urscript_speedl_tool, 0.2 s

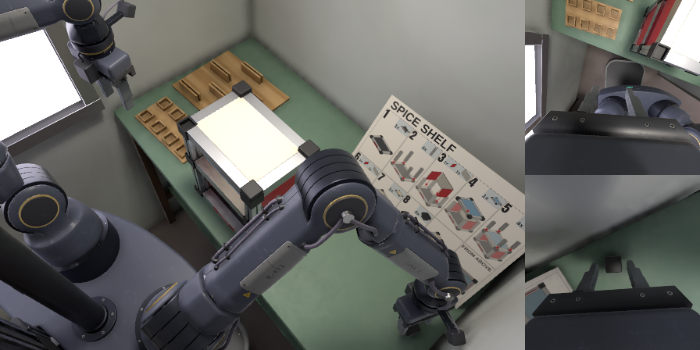R 331 921 201, 6 98 -16, -94 0 -34, 52. L -287 600 563, 0 100 0, 81 0 -59, 48. Base. Camera 1746, 0 85 53, 100 0 0

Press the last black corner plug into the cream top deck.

speedl(in_tool([-0.011, 0.005, 0.063, 0.00, 0.00, 0.00]), a=5) # right
rq_move(134) # right
speedl(in_tool([0.000, 0.000, 0.000, 0.00, 0.00, 0.00]), a=5) # left
rq_move(143) # left
set_base([0.000, 0.000, 0.00])
